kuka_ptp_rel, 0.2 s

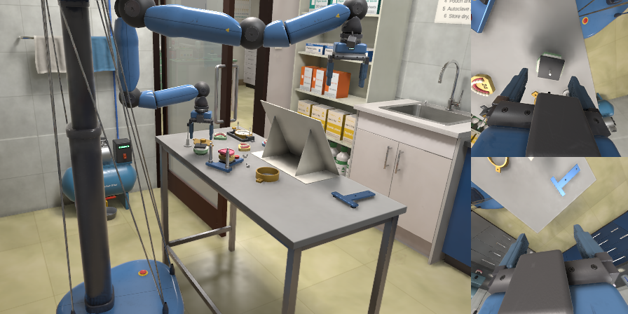R joints 20 75 37 0 -112 -90, 707 -447 452, 0 0 -100, 94 -35 0, 94. L joints -1 -8 109 0 -101 -111, 388 208 88, 0 0 -100, -92 39 0, 84. Torso joints 845. Base. Camera -28 -1563 648, 30 89 -34, 95 -30 4

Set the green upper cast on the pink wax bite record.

R: PTP_REL {A1 -0.02, A2 -0.09, A3 0.23, A4 -0.01, A5 -0.13, A6 0.02}
L: PTP_REL {A1 0.24, A2 -0.08, A3 -0.53, A4 0.05, A5 0.61, A6 -0.53}
